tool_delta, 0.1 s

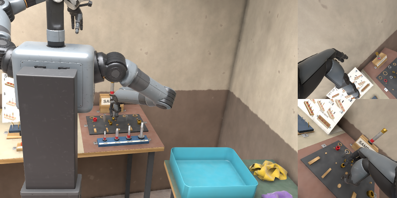R -139 789 1612, -4 100 -6, -47 3 88, 16, tips 17 24 124, 25 68 125, 6 44 75, -13 40 67. L -368 300 1663, 0 100 0, 11 0 -99, 96, tips 17 13 122, 29 -106 123, 6 -107 125, -18 -107 121. Camera 875, 3 38 92, 100 -9 0

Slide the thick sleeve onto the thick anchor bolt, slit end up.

R507547501498500500501t500500500i500500500m500500500r500500500 L500500500500500500500
